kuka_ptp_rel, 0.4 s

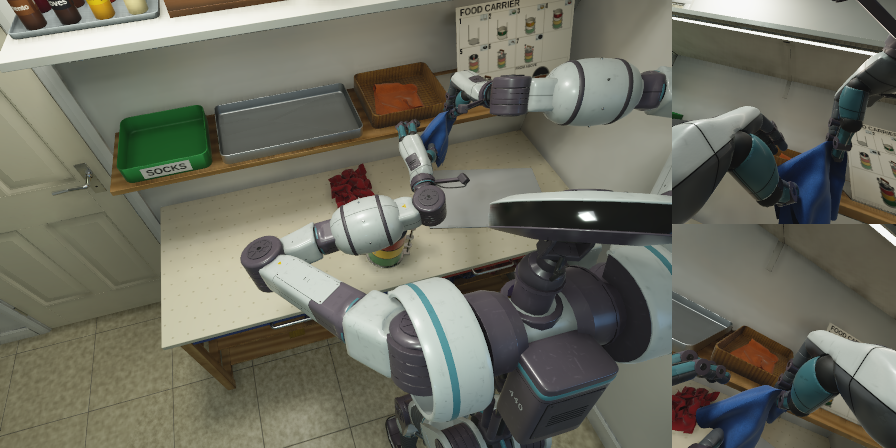R joints 135 52 -104 128 54 -74 87, 665 -135 1315, 34 4 -94, 94 -7 34, 0, tips 17 41 154, 30 57 153, 6 63 155. L joints 76 35 -74 137 -21 -87 122, 629 -45 1260, 76 -54 -36, -64 -51 -58, 60, tips 22 -19 153, 29 -97 155, 6 -102 154. Torso joints 530. Base. Camera -142 396 2036, 57 -13 -81, -25 -97 -2

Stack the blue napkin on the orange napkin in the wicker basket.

L: PTP_REL {A1 -0.43, A2 -0.85, A3 -0.27, A4 -1.45, A5 -0.79, A6 0.69, A7 0.23}
L: GRIP(56.5)
L: SET_thumb({thumb_x 0.0, thumb_y 0.1, thumb_z 0.0})
L: SET_index({index_x 0.1, index_y -0.4, index_z 0.0})
L: SET_middle({middle_x 0.0, middle_y 2.6, middle_z 0.0})
